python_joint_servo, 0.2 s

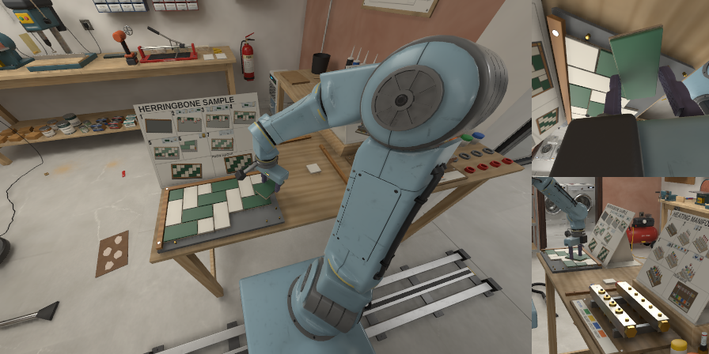R joints 43 12 60 125 -29 55 68, 413 63 75, 4 1 -100, -83 -55 -4, 48. Torso joints 407. Base. Head -15 47. Camera 17 165 534, 66 -17 -73, -25 -97 0
arm.servo_j([0.757, 0.216, 1.055, 2.190, -0.514, 0.960, 1.193])
arm.gripper.move(0.048)
torso.move(0.407)
base.move(0.000, 0.000, 0.000)
head.move(-0.254, 0.824)

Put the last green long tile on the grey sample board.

arm.servo_j([0.650, 0.117, 1.033, 2.253, -0.405, 0.905, 1.539])
arm.gripper.move(0.038)
